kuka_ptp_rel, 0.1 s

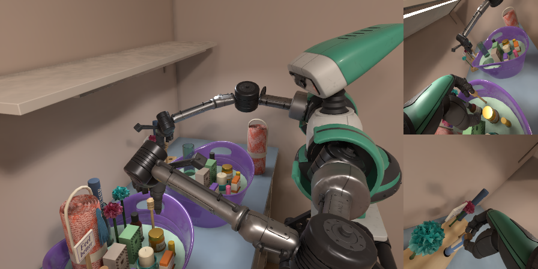R joints 106 9 -114 55 63 -90 107, 680 -165 156, 11 -18 -98, 49 -85 21, 13, tips 15 34 124, 23 62 125, 7 62 125, -10 40 59, -21 40 54. L joints 119 90 -97 103 128 -71 -47, 442 339 269, 8 -16 -98, -50 85 -18, 43, tips 15 -18 124, 24 -76 125, 6 -76 125, -10 -40 66, -21 -39 60. Torso joints 250. Base. Camera 135 889 684, 30 -88 -37, -95 -32 -2

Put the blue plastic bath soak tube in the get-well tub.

R: PTP_REL {A1 0.06, A2 -0.02, A3 0.03, A4 -0.05, A5 0.03, A6 -0.04, A7 -0.08}
R: GRIP(0.0)
R: SET_thumb({thumb_x 0.0, thumb_y 0.9, thumb_z 0.0})
R: SET_little({little_x -0.3, little_y 0.7, little_z -1.4})
